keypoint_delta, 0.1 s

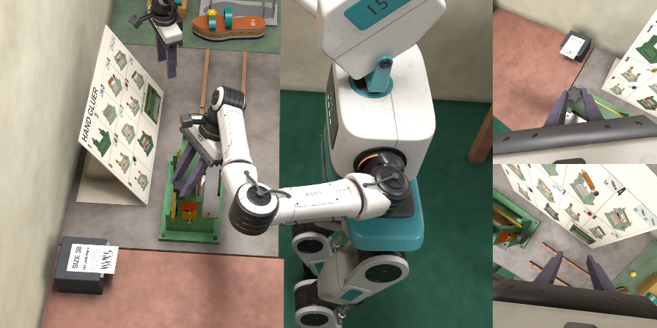R -145 1406 1423, 0 100 0, -44 0 90, 60. L -82 1405 1015, -41 87 -28, -57 0 82, 34. Base. Camera 1616, 4 79 61, 100 -5 0

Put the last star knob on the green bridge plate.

R500500500 L500503500519500472481500528 B500500500
